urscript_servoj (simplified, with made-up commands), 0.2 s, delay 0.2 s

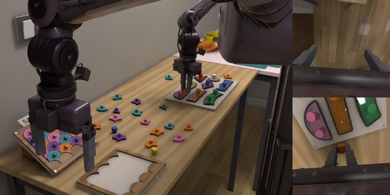R joints 80 103 -124 129 -52 -24 53, 210 -376 75, 0 0 -100, -80 60 0, 18. L joints 128 63 -142 97 -72 14 -173, 463 409 235, 0 0 -100, -93 36 0, 110. Torso joints 842. Base. Camera 251 950 609, 9 -91 -40, -99 -10 1
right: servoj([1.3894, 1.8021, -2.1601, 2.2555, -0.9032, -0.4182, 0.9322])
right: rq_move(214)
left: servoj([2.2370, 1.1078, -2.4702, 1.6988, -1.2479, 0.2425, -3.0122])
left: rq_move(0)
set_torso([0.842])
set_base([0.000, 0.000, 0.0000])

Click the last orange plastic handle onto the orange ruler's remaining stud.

right: servoj([1.3277, 1.9655, -2.1575, 2.2277, -0.8271, -0.3782, 0.7230])
right: rq_move(255)
left: servoj([2.2333, 1.1032, -2.4696, 1.6943, -1.2458, 0.2447, -3.0121])
set_base([0.000, 0.000, 0.0003])
